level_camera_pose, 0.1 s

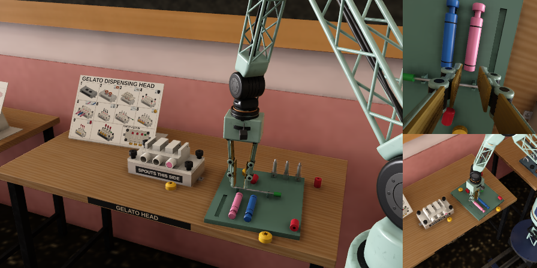R 147 677 1167, 0 100 0, -96 0 26, 31. Base. Camera 765, 1 40 92, 100 -2 0
R537669542500600500404500526031 B500500500

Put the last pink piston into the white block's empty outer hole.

R537670542500600500404500526031
